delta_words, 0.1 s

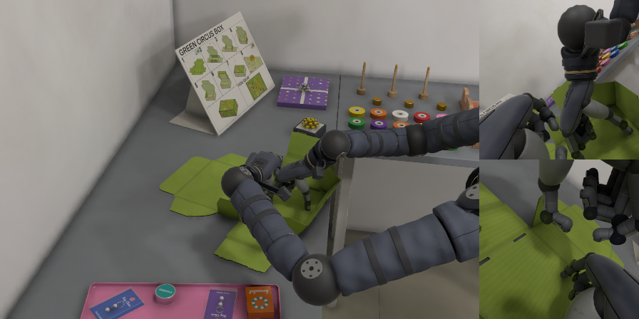R 134 947 1275, -1 100 0, -94 -1 33, 61, tips 13 -6 124, 14 96 126, 6 44 73, -10 41 65, -21 39 58. L 90 858 1249, 19 85 50, -39 53 -75, 12, tips 17 -27 106, 18 -65 107, 6 -44 73, -10 -40 66, -21 -39 59. Base. Camera 962, 0 54 84, 100 -1 0

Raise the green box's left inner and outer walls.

R right 1 down 15 away 1 tipright 1 close 2t502503501i501501500m500500499r500500500l501500499 L left 2 down 2 tipaway 0 close 1t501500501i500499501m500500501r500500501l500500501 B500500500
